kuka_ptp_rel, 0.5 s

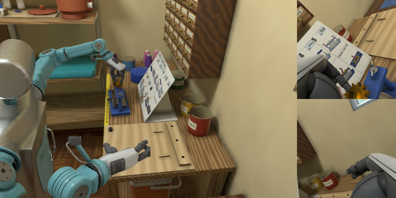R joints 43 35 17 138 75 -91 81, 443 -197 1148, 17 90 -40, 98 -18 2, 96, tips 15 -12 123, 21 106 124, 4 106 125. L joints 106 87 -80 98 105 -70 -20, 483 450 1021, 0 -1 -100, -87 50 0, 11, tips 15 -28 124, 15 -63 126, 7 -45 63. Torso joints 236. Base. Camera 393 -677 1616, 20 82 -54, 98 -22 3

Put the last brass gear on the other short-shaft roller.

L: PTP_REL {A1 -2.49, A2 0.64, A3 -1.26, A4 0.41, A5 0.58, A6 3.30, A7 -2.33}
L: GRIP(0.0)
